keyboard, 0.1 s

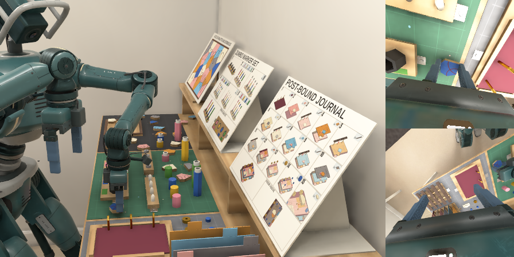R -274 362 875, 1 100 -1, 12 0 99, 110. L -208 621 1138, -1 100 0, 15 0 -99, 42. Base. Camera 652, 1 31 95, 100 -2 0

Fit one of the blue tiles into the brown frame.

L> r5 x6
